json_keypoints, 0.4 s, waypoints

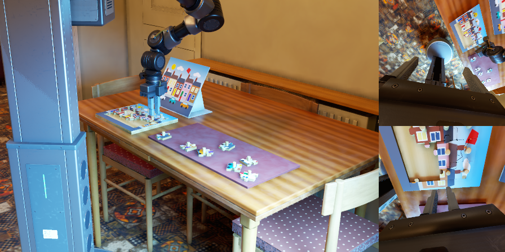R 344 -275 843, 0 0 -100, 79 -61 0, 22. L 316 27 1257, 0 0 -100, 0 -100 0, 110. Base. Camera -1392 -494 1420, 94 4 -34, 5 -100 1
{"right": {"points": [343.9, -274.4, 962.8, 327.7, -262.0, 842.7, 360.8, -287.4, 842.9]}, "left": {"points": [316.1, 27.2, 1376.8, 316.0, -37.8, 1256.8, 316.0, 92.2, 1256.8]}, "base": [0.0, 0.0, 0.000]}

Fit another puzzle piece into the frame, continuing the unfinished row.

{"right": {"points": [242.8, -397.7, 966.1, 230.1, -381.0, 846.1, 255.3, -414.2, 846.1]}, "left": {"points": [315.7, 27.4, 1376.9, 315.8, -37.6, 1256.9, 315.7, 92.4, 1256.9]}, "base": [0.0, -0.1, 0.000]}
